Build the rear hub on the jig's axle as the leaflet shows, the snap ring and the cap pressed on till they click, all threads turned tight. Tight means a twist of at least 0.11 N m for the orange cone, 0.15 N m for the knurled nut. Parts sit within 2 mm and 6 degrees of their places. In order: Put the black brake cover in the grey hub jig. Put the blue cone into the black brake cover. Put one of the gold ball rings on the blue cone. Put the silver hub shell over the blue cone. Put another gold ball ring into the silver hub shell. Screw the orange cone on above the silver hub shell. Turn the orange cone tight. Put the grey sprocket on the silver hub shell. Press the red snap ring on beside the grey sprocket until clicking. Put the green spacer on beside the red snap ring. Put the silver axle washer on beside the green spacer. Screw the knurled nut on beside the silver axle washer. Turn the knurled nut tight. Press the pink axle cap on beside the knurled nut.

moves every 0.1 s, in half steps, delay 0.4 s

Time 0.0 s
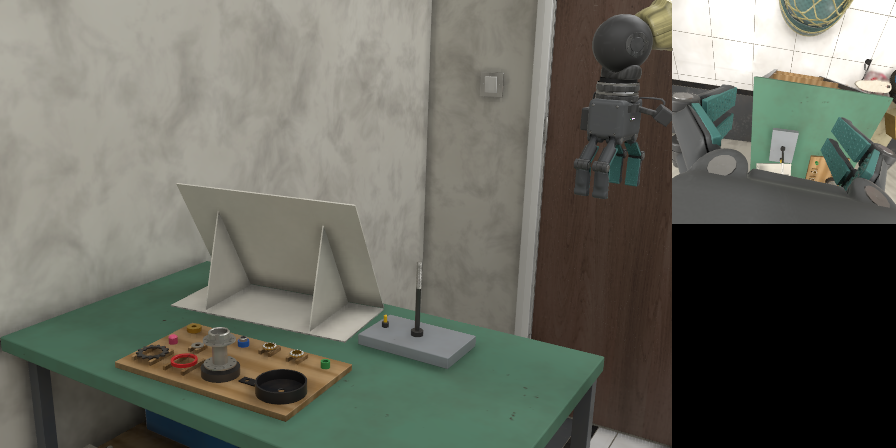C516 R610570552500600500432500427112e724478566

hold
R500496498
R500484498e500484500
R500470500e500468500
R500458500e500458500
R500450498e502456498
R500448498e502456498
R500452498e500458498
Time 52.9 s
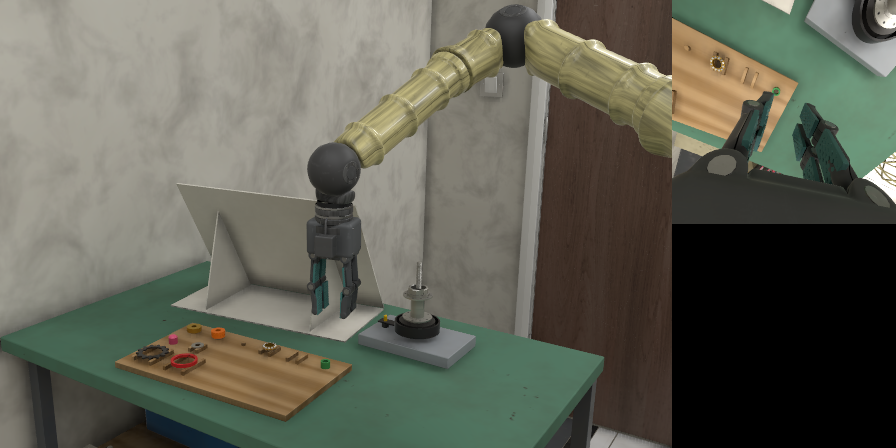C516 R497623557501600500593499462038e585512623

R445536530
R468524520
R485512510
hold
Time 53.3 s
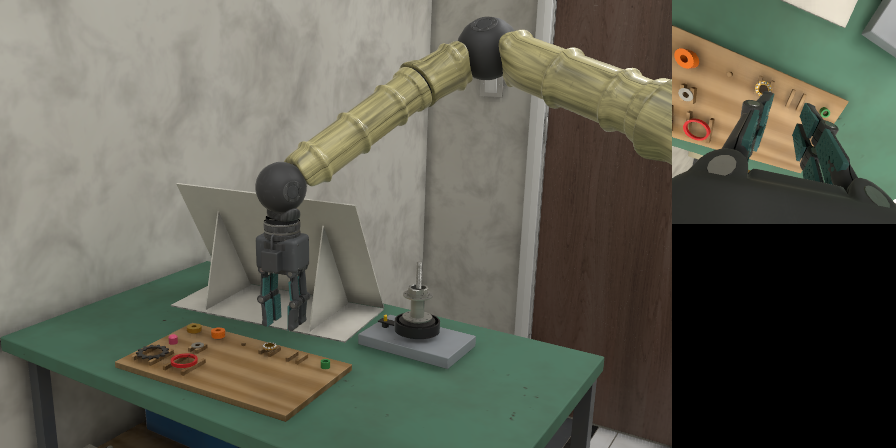C516 R476633568501600500590499456038e572518616

R500502500
hold
hold
hold
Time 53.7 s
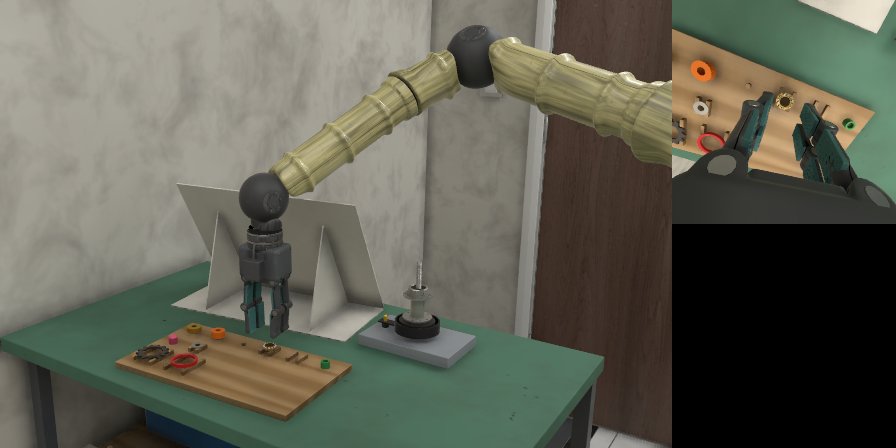C516 R470637572501600500590499455038e566521613

R502502500
R503516506
R505530510
R505532508
R502526504
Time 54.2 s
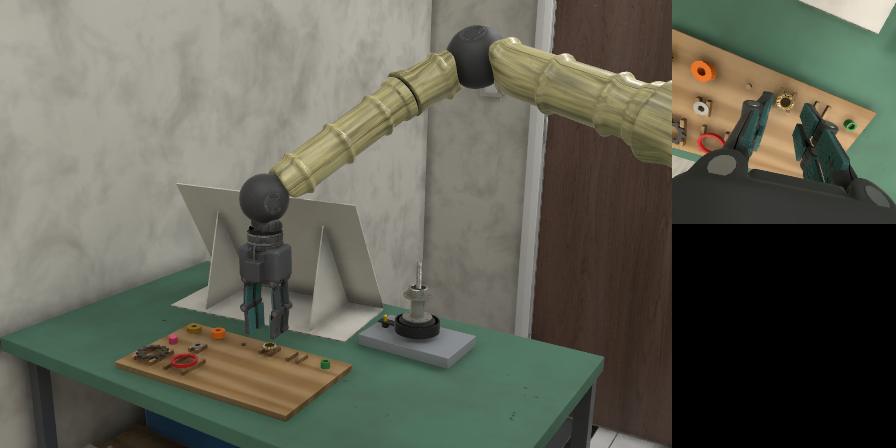C516 R470638572500600500590500456038e566522613

R500516500
R500510500
Re502508504
R502502500
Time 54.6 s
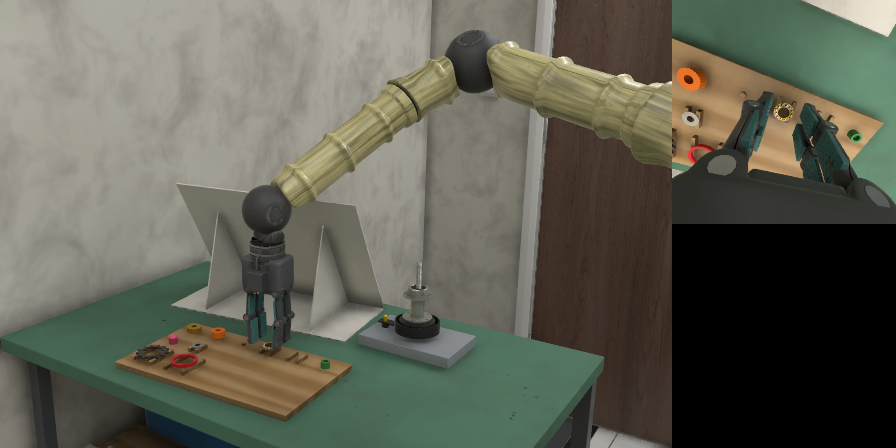C516 R470644574500600500590500456038e566524613

hold
hold
R500498498500500500482
hold
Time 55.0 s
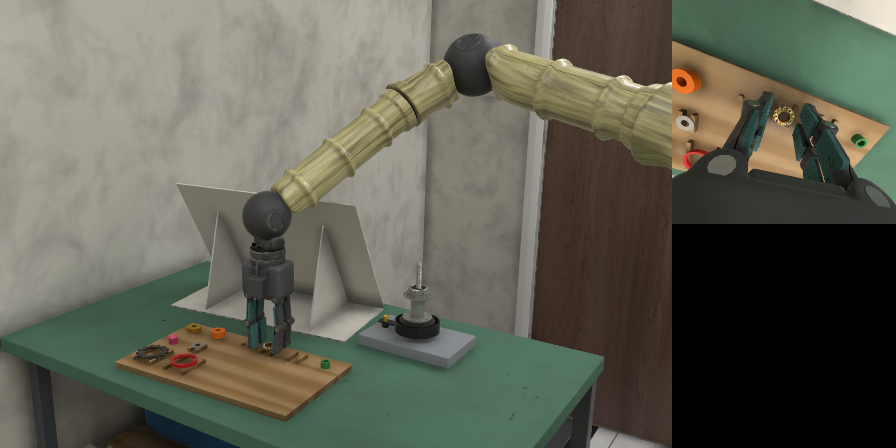C516 R470646574500600500590500456038e565525613

hold
hold
hold
hold
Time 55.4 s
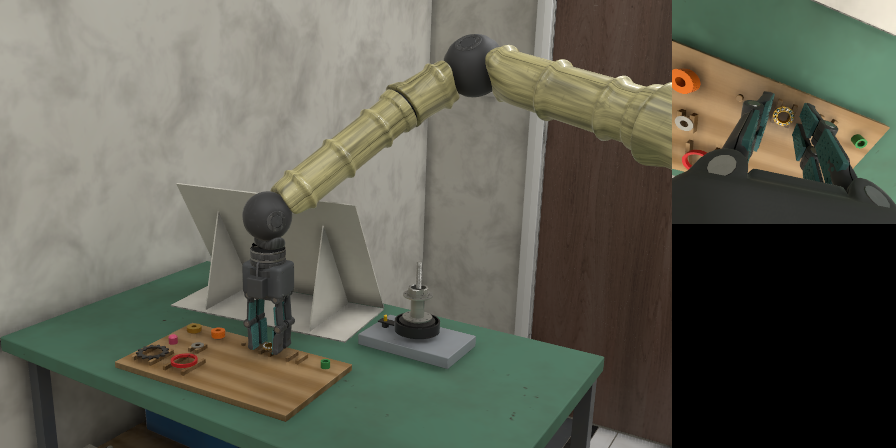C516 R471646574500600500590500456031e565526614

R500492498
R502482498
R511468493
R527456485
R549450474e539472522
R574450464e549472529
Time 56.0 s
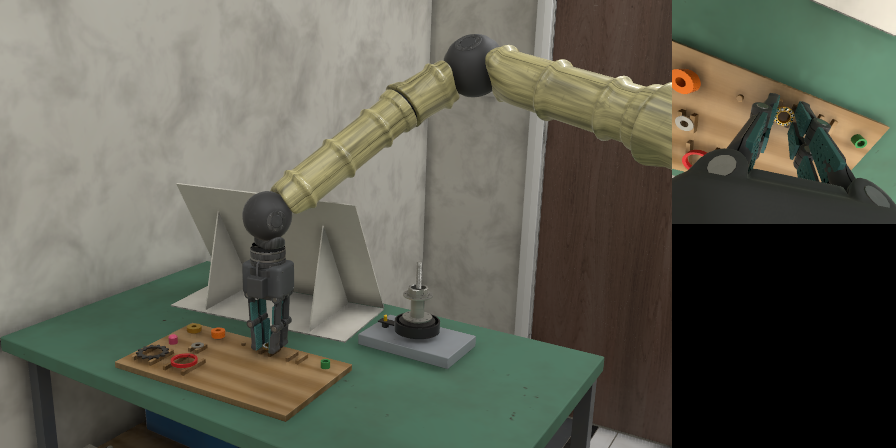C516 R470646574500600500590500456023e565525614

R593452451e558472532
R605452446e562472531
R607454446e560480530
R603454452e560486530
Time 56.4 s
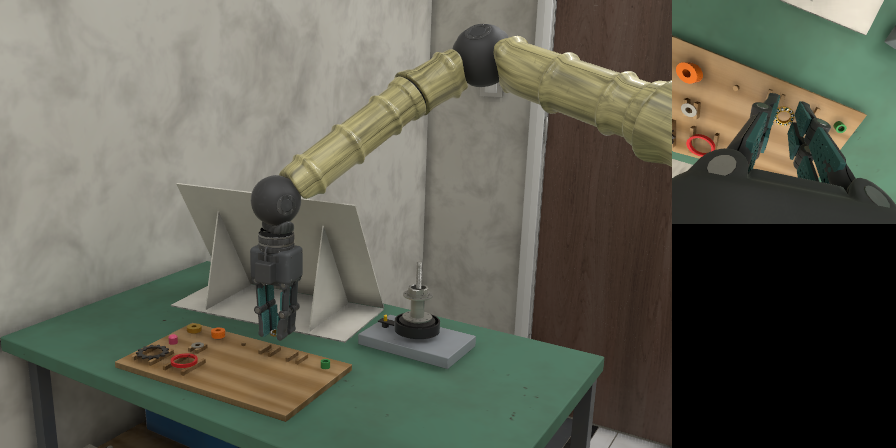C516 R476637571500600500590500456023e571520616

R598452475e570494535
R591446502500500498500e587504543
R580442535e606520551
R571440563e621542555
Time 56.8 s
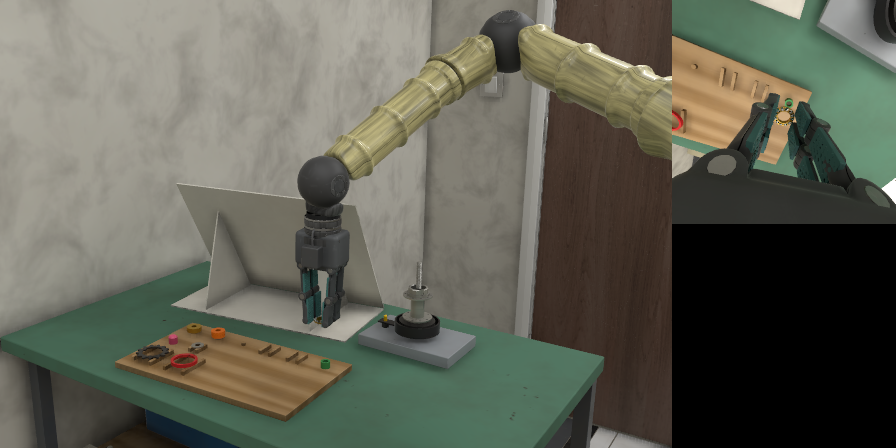C516 R494628561499600500590501456023e584515623

R565444575e623570553
R561452580
R557468578
R554484572
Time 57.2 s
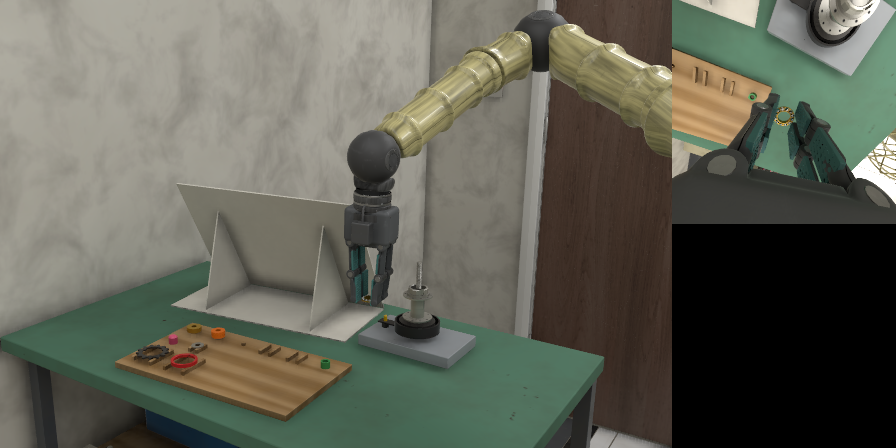C516 R517615560499600500590501456023e604516632

R549498563
R540506554
R528508537
R516504520
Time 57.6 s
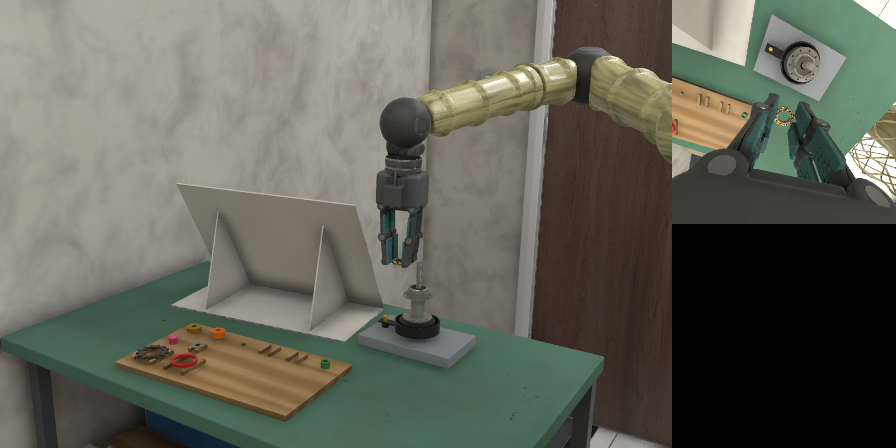C516 R529605574499600499590500456023e631535642

R507500507
R502500504502500500500
R500500500
hold
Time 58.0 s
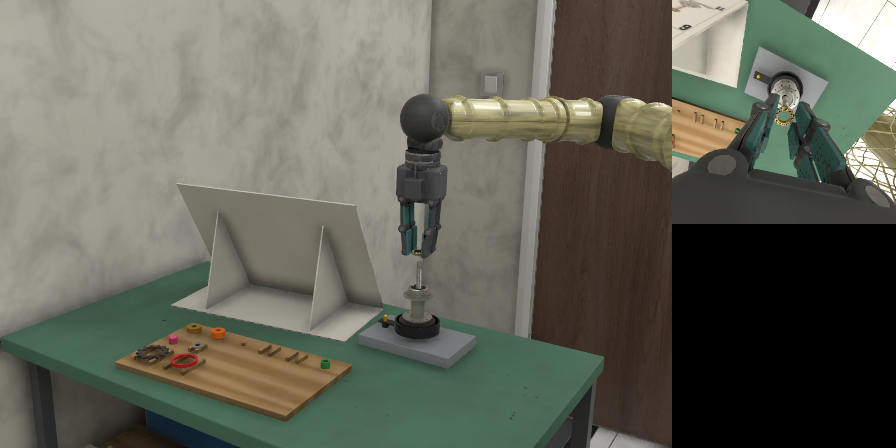C516 R540605587500600499590500456023e646557644

hold
hold
hold
hold
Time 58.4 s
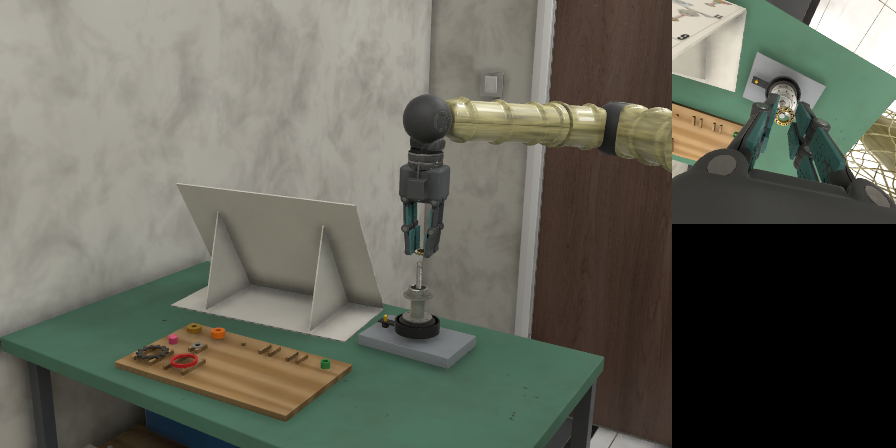C516 R541605589500600500590500456023e647559643

hold
R497502494
R495506489
R495508489
R497508492
R500506496
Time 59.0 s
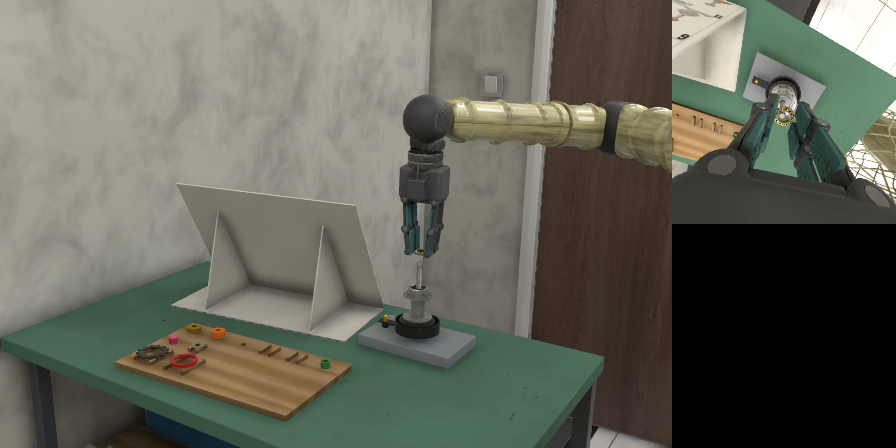C516 R540606588500600500590500456023e647559643

R500506498
R500508498
R500510498
R500516498
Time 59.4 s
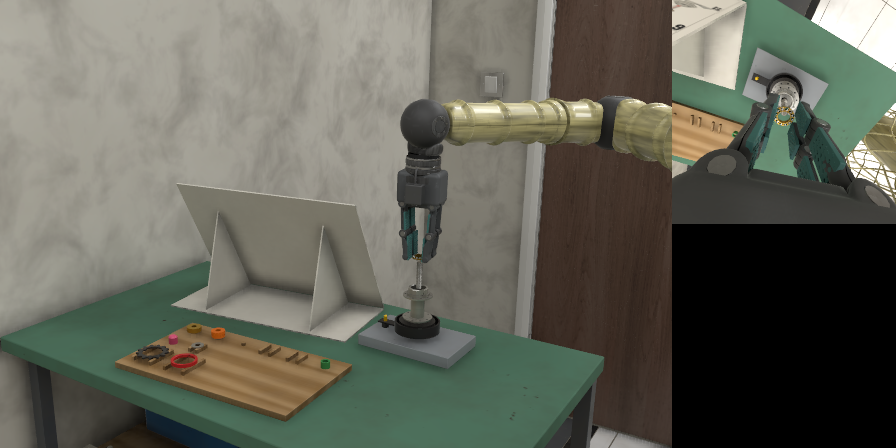C516 R539607587500600500590500456023e645556644

R500522498
R500526498
R500528498
R500528498
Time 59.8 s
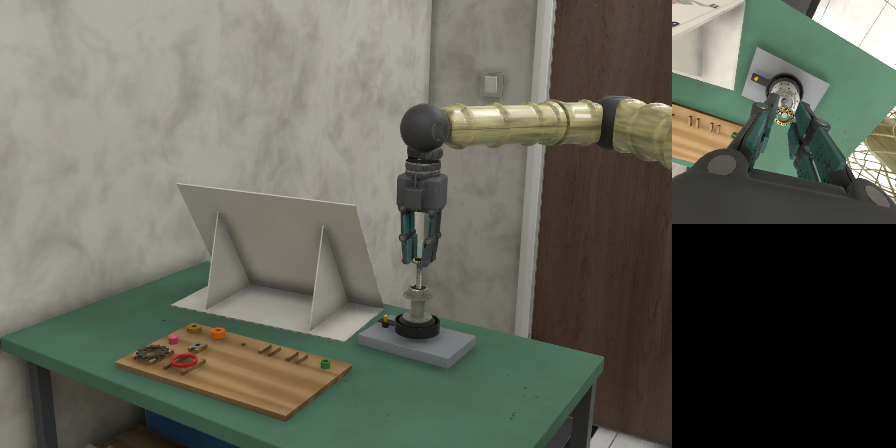C516 R539610587500600500590500456023e645556644

R502528500
R502522500
R500514498
R500508498
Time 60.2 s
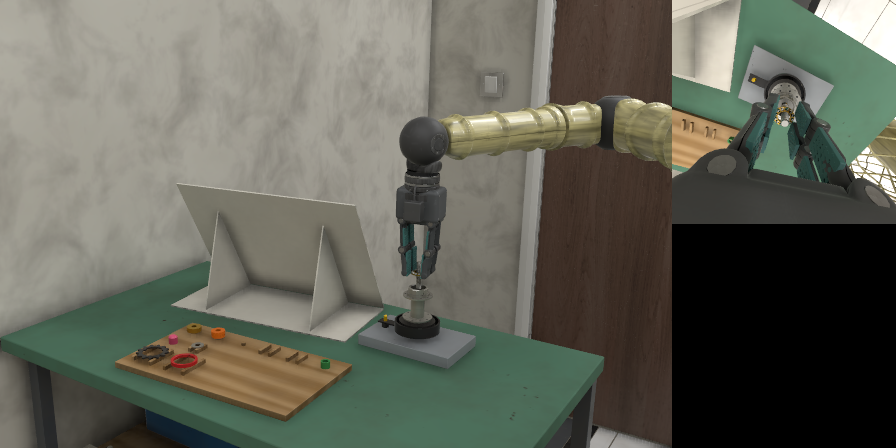C516 R539615587500600500590500456023e645556644

R500506498
hold
hold
hold
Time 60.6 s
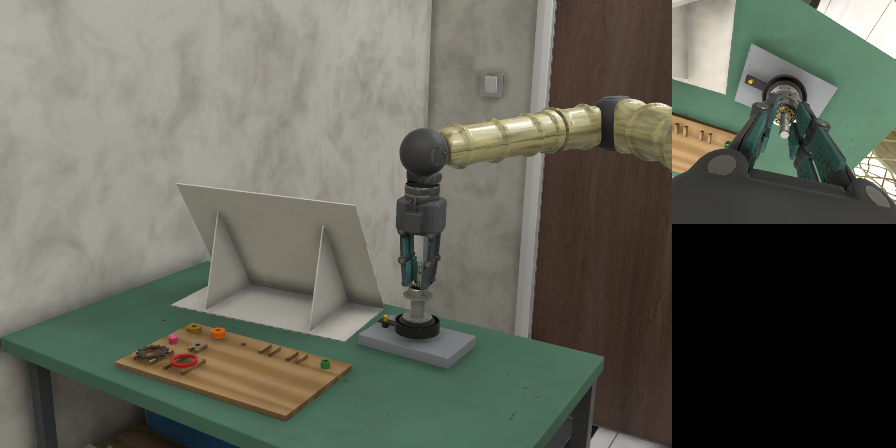C516 R539620587500600500590500456023e645556644

R500498498500500500512
hold
hold
hold
hold
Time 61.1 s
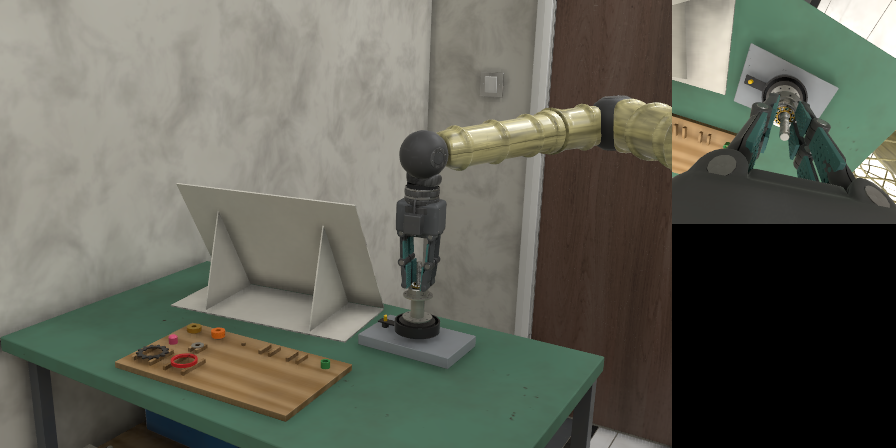C516 R539621587500600500590500456023e645556644

hold
R502486500
R500470498
R498446496
R491426495500496500500
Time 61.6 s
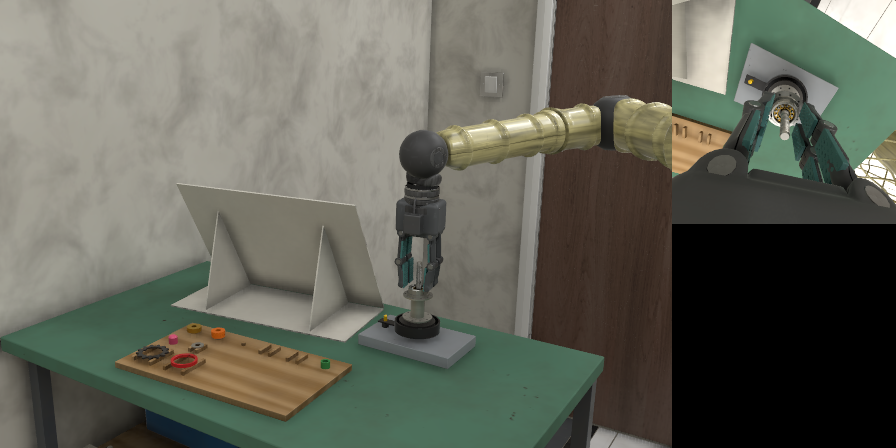C516 R539621587500600500590500456036e645556644

R474422485500488500500
R453430473500480500500
R436448463502474498500
R429466458500470498500
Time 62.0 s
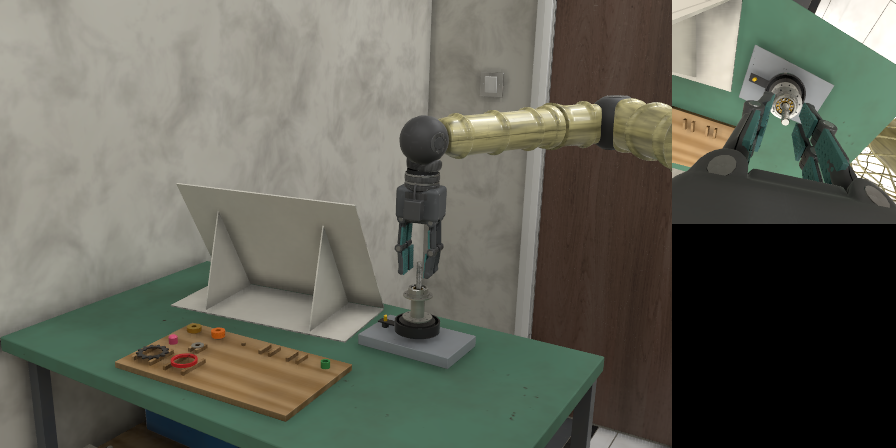C516 R539614586500600500590500456036e645556644

R421476456500466500504
R407488462500460502500
R394506473498454502500e394426453
R390532492498452500500e399460457
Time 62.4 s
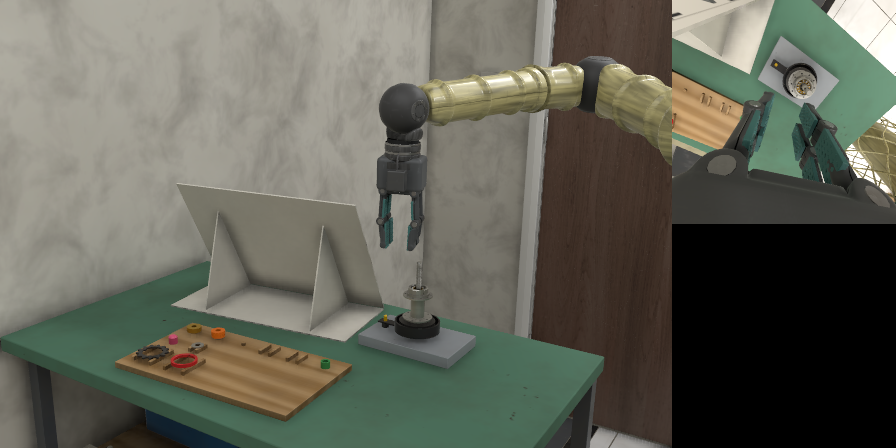C516 R528599581501600500596500471036e633536642

R392552508500454502500e405484460
R396562520500454502500e411500463
R396566524498454502500e413512463
R394570526498454504500e413520461
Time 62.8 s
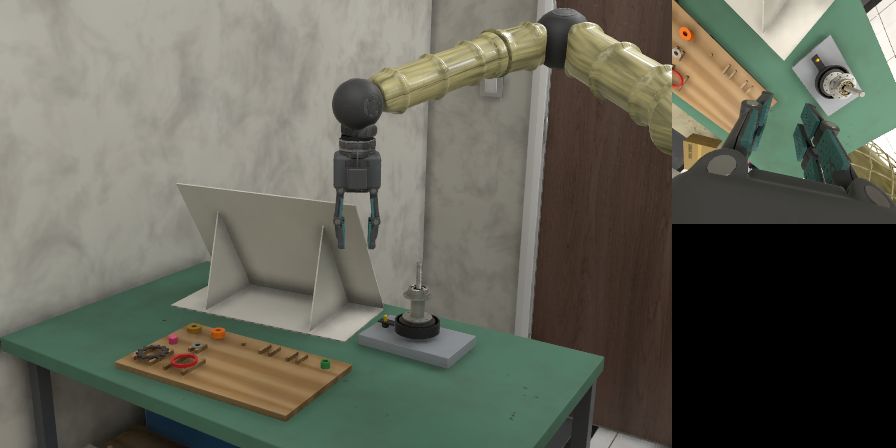C516 R507598574501600500600499502040e611514634

R394572526500454504500e413530459
R396572526500454502500e413540457
R398570525500456502500e417546455
R402568525500460504500e423548454
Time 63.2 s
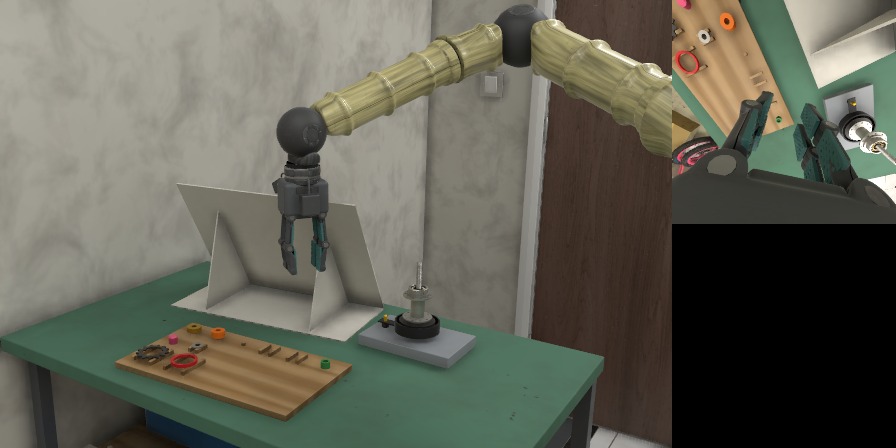C516 R483612579501600500593499536040e589512625

R412562524500468504500e433550457
R432552520500480504500e446544464
R453540513502490504500e463534474
R473522509
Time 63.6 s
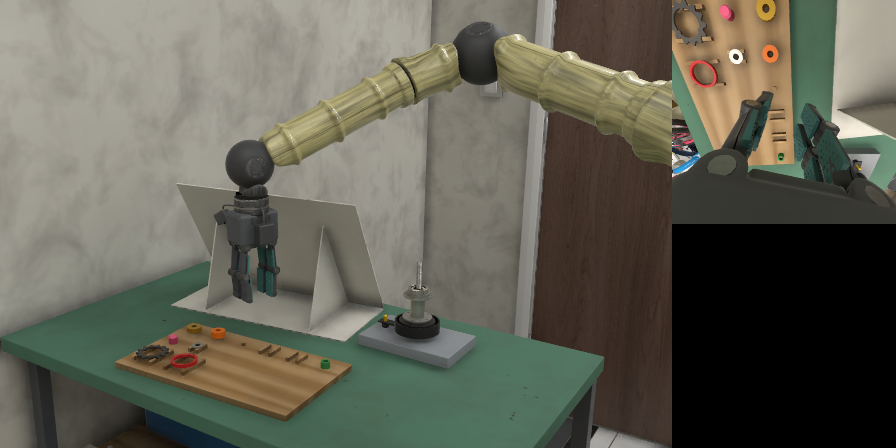C516 R461627584502600499576499565040e569520615

R489510507
R498504504
R500500502500500500500
hold
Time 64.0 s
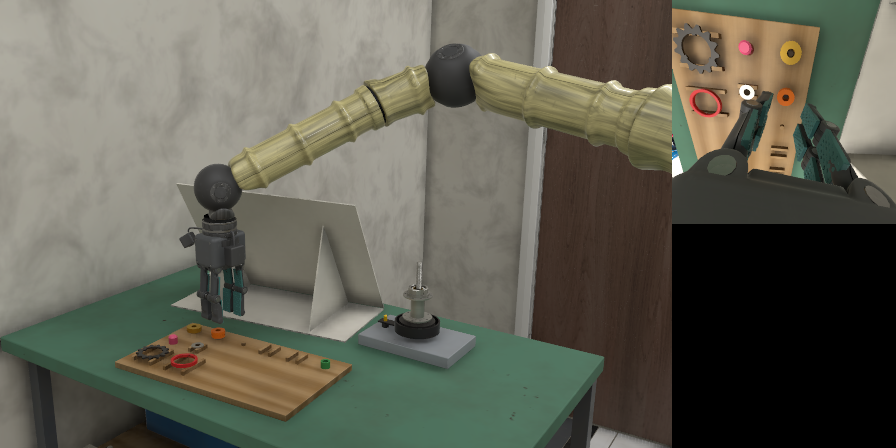C516 R447637588500600500566500575040e556529606

hold
hold
hold
hold
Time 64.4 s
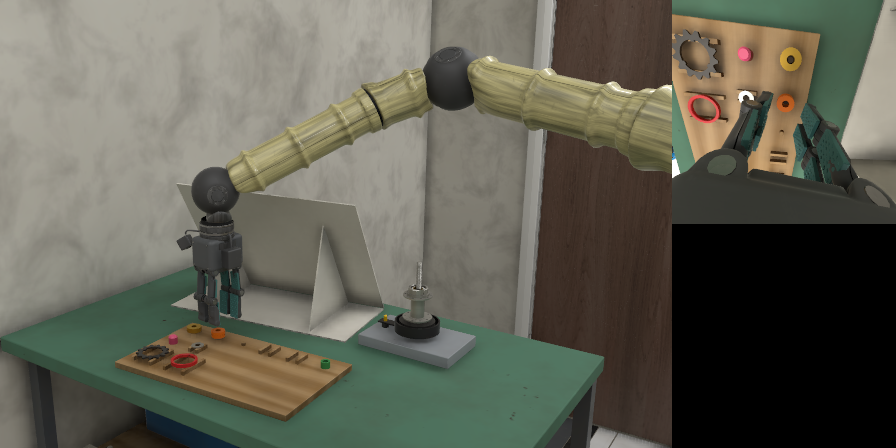C516 R446638588500600500566500575040e555531605

hold
R502498500
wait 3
R496516502
R493530507
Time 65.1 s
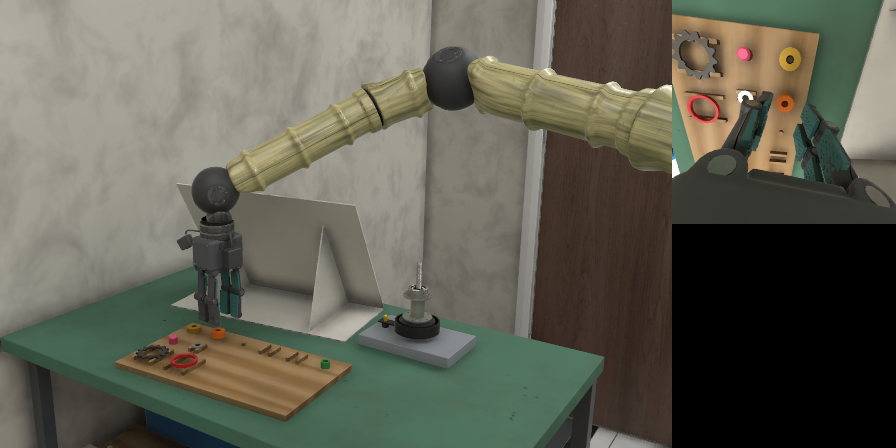C516 R446638589500600500566500575040e555531605

R494534505
R498526500
R500516500
R502510498
R502506498
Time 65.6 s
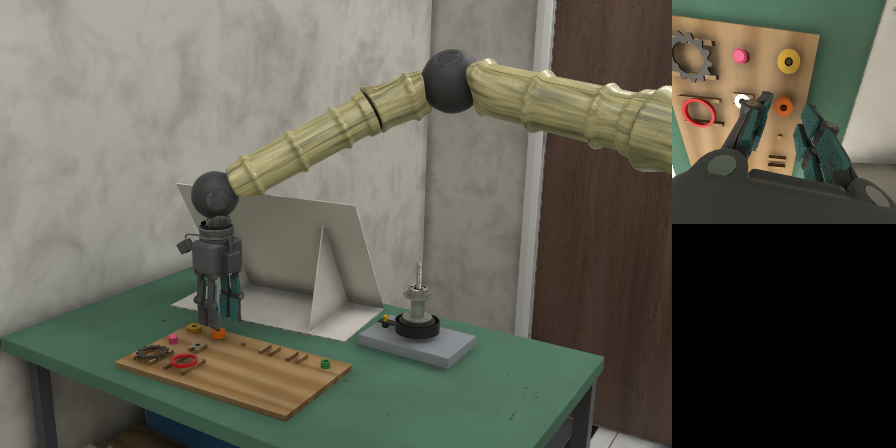C516 R446641590500600500566500575040e553533605

hold
R500500500500500500476
hold
hold
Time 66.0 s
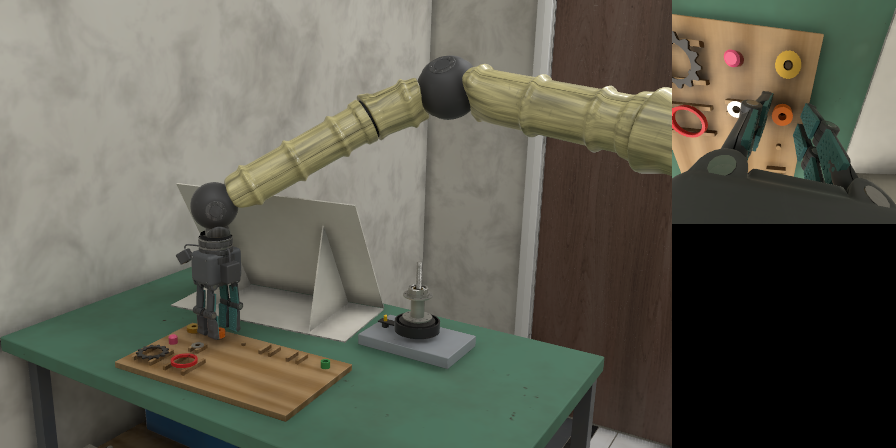C516 R445646590500600500566500575040e552535604

hold
hold
hold
hold
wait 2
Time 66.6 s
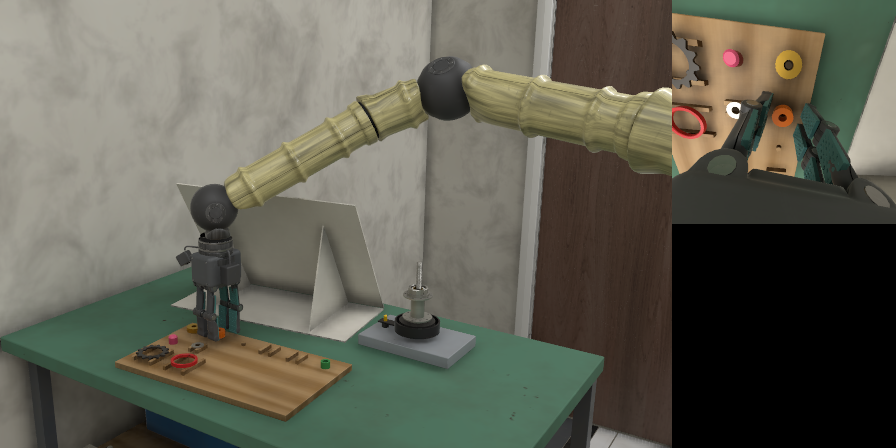C516 R445646590500600500566500575040e552535604

hold
R500490498
R502480498
R512464497500498500500
R527450493500494500500e531472525
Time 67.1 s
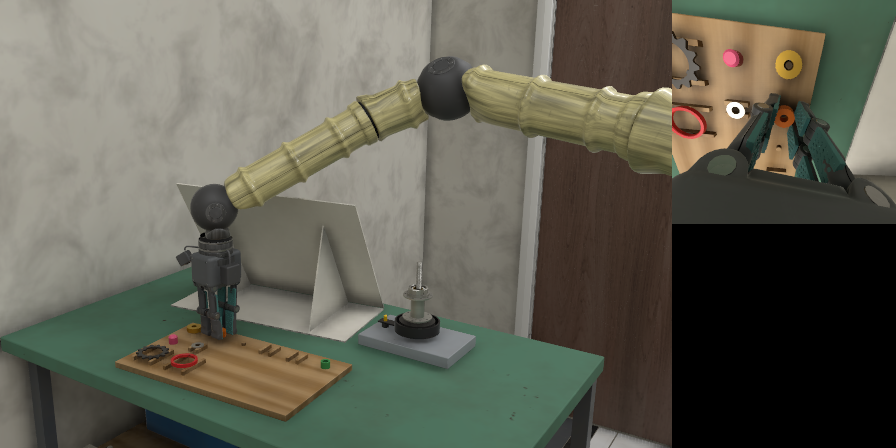C516 R445646590500600500566500575022e552535604

R551436486500488500500e549462539
R576432482500482500500e568454551
R592430478500476500500e581452556
R602430477500474498500e587462557
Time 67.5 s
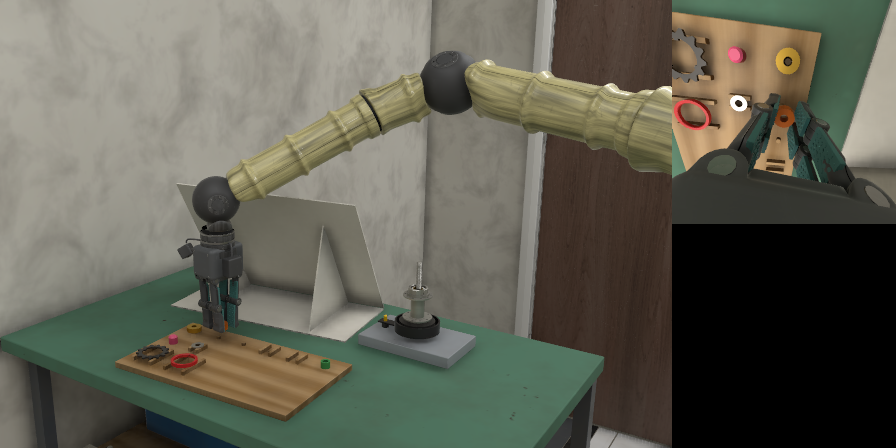C516 R447641590500600500565500576022e554533605

R606430474500474498500e589472555
R608430474500474498500e592478552
R610430474500474498500e592486548
R608430474500474496500e591494544
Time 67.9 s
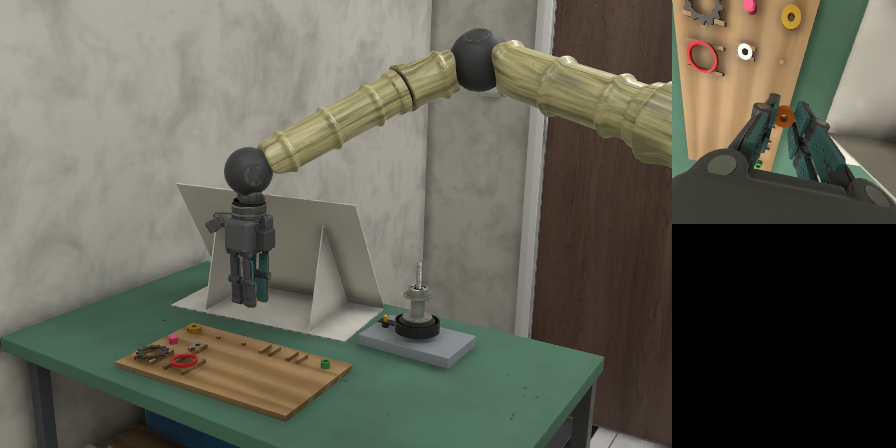C516 R464627585499600500554500584022e568523615

R606432474500474496500e589500540
R604436478500474498500e589510539
R605446484500476498500e589526539
R606462496500476496500e589542537
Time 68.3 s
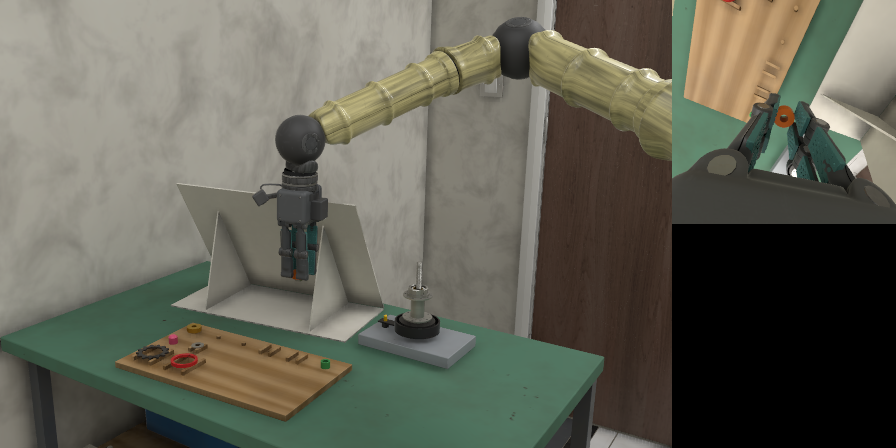C516 R484613580498600500538500592022e589518627

R604488515500476496500e597562538
R600510529500478498500e598584533
R597520540502484498500e602602529
R591522542502490498500
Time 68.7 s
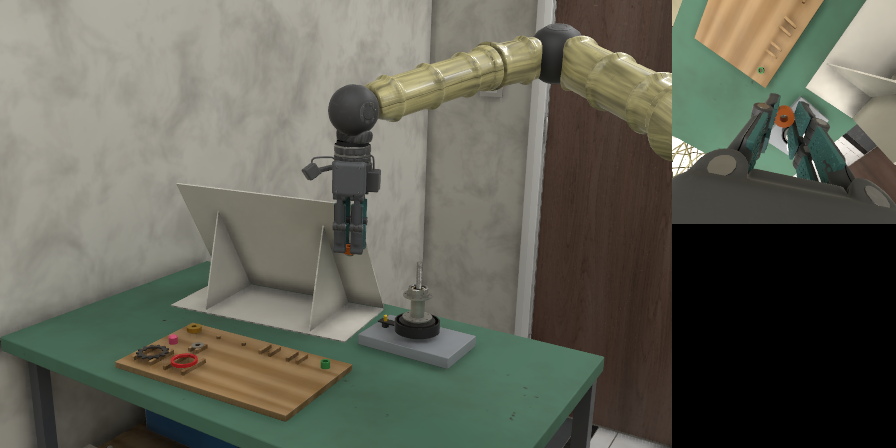C516 R507600575498600500520500598022e609521635

R574518536
R555512528
R536506518
R519504508
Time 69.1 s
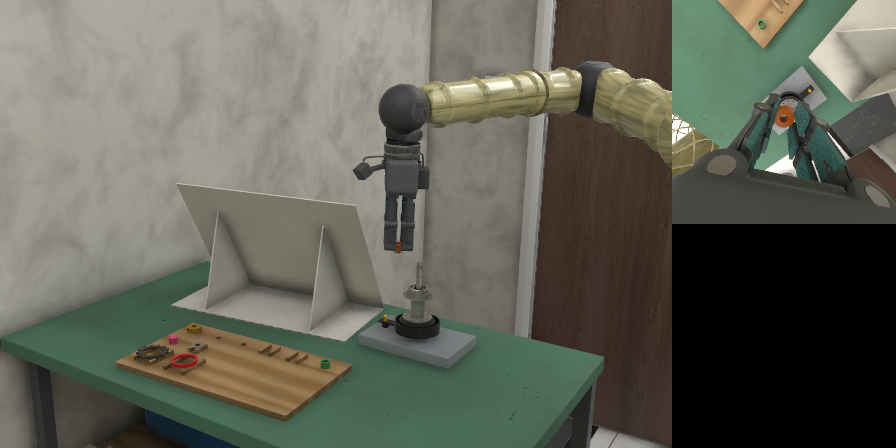C516 R529600580499600500505500600022e632539643

R508502503
R504500502
R500498500
hold
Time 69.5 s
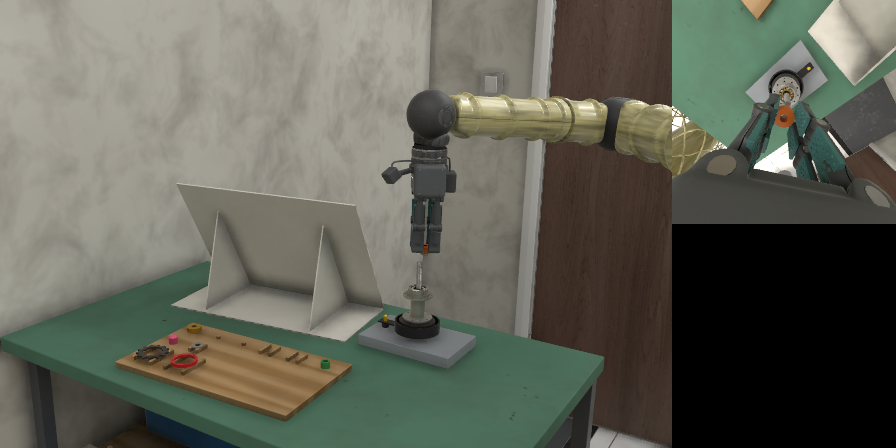C516 R542603586500600500503500600022e647557644

hold
hold
hold
hold
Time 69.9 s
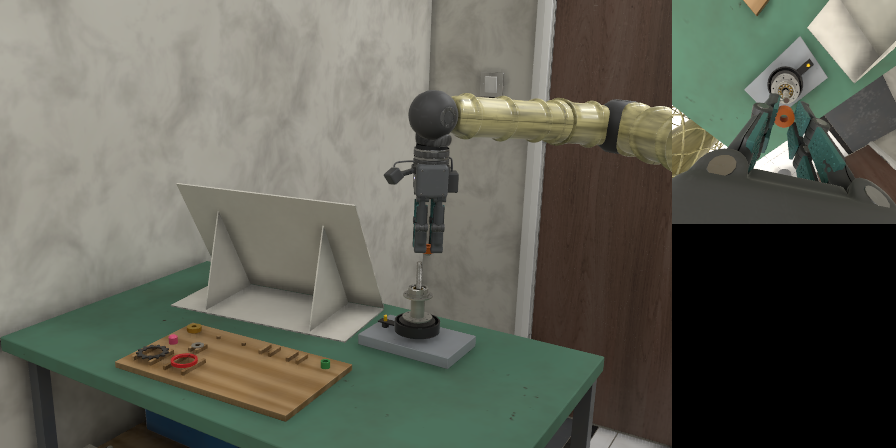C516 R543603587500600500503500600022e648558643

hold
hold
hold
R500500496
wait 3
R494502499
R486508500
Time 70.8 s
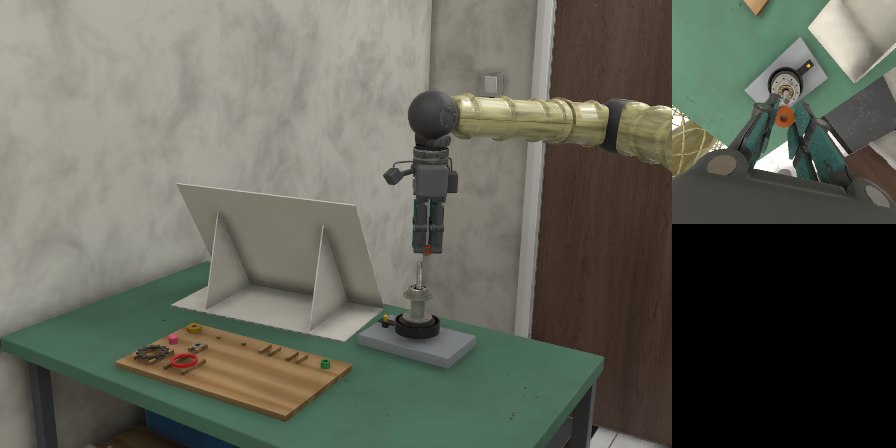C516 R543604587500600500503500600022e648558643

R484510498
R488510497
R494508499
R500508500
R502508500
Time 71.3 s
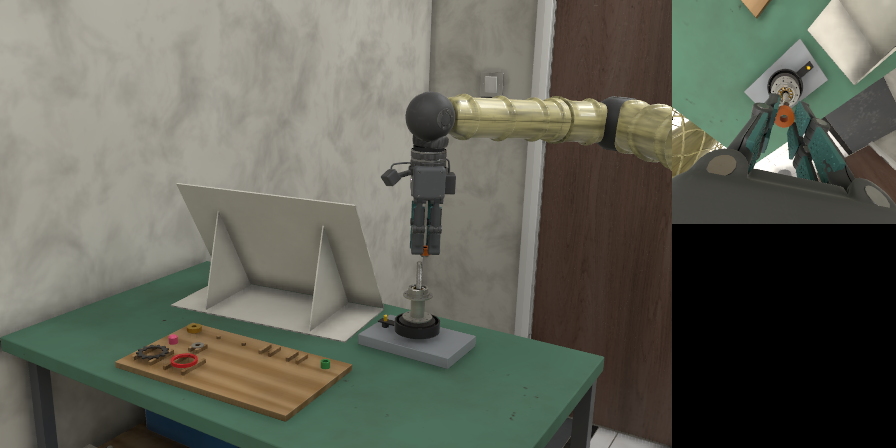C516 R541604587500600500503500600022e646556644

R500508498
R500516498
R500526498
R500542498
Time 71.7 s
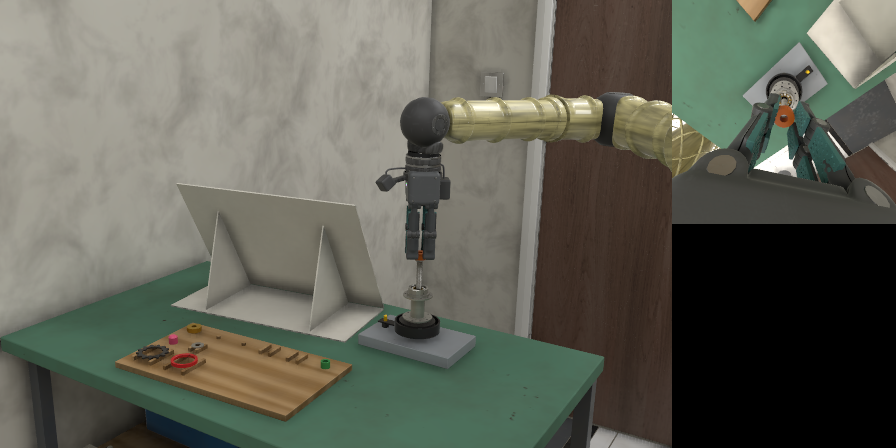C516 R539606587500600500503500600022e645554644

R500550498
R500540498
R500522498
R500508496
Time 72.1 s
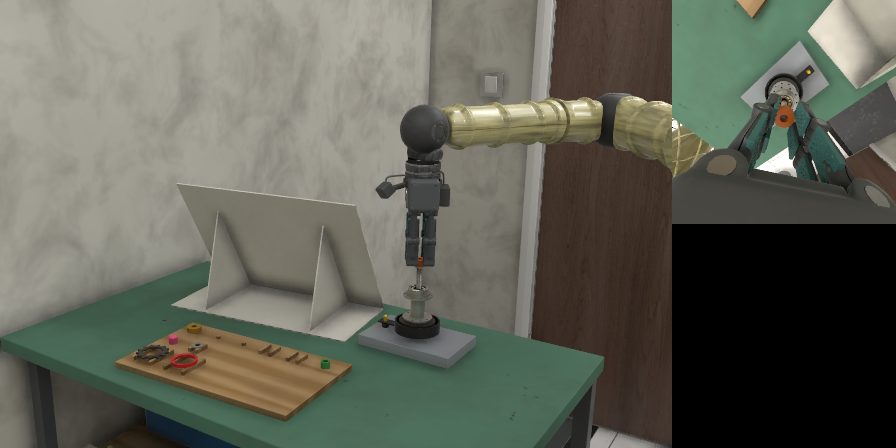C516 R540611587500600500503500600022e645555644

R500504496
R500502496
hold
hold
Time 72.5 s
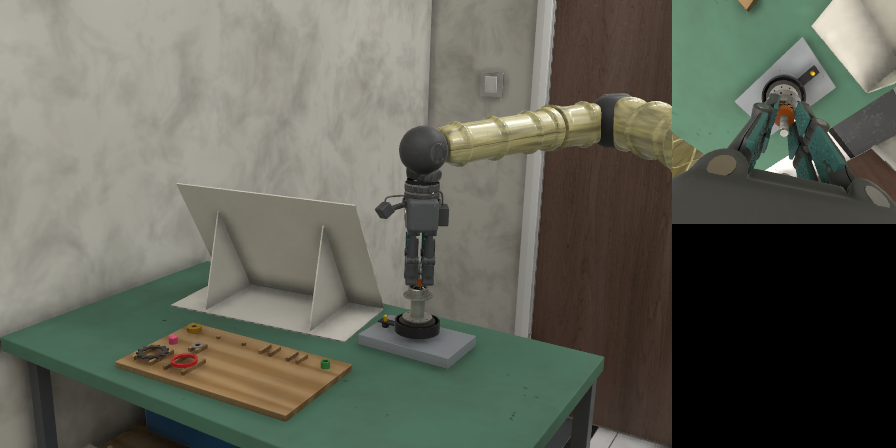C516 R540619587500600500503500600022e645555644

R500502496498514500500
R500502496498534500500
R500502496498564500500
R500502496498590500500
R500502496498602500500
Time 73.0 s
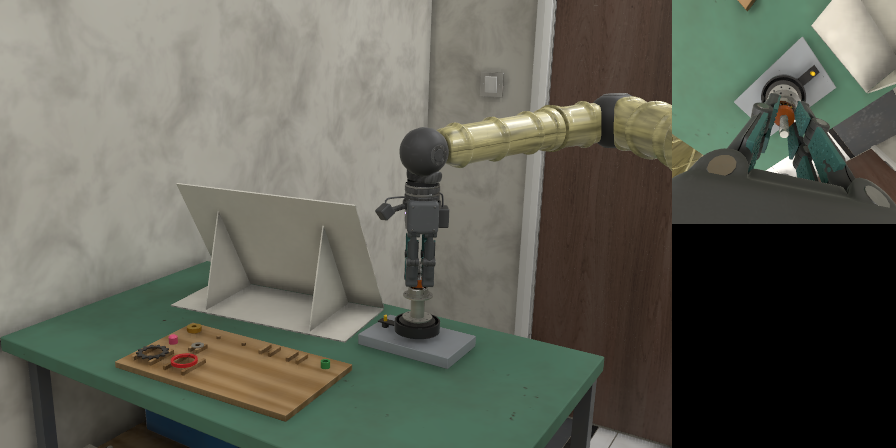C516 R540620587500600501503499600022e645555644

R500502496498604500500
R500502496498604500500
R500502496498604500500
R500502496498604500500
